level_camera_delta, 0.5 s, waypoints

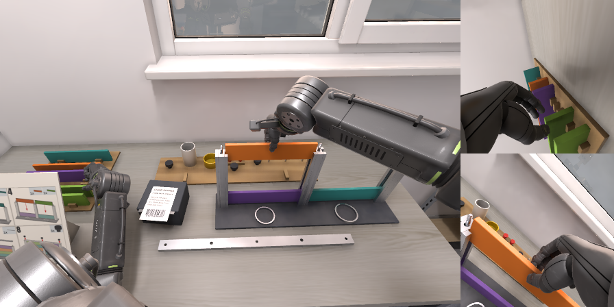R 103 356 431, 0 100 4, -5 -4 100, 4, tips 13 31 104, 20 48 105, 6 48 105, -9 36 47, -18 35 43. L -446 536 461, -86 51 -3, 3 0 -100, 17, tips 12 -25 104, 20 -54 105, 5 -54 105, -8 -33 56, -18 -33 50. Base. Head 32 41. Camera 603, 0 66 75, 100 0 0

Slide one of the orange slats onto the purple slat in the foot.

R499593500499500500496t501516494i498491497m499491496r500500500l500500500 L500500500500500500501t500500500r500500500l500500500 B500500500
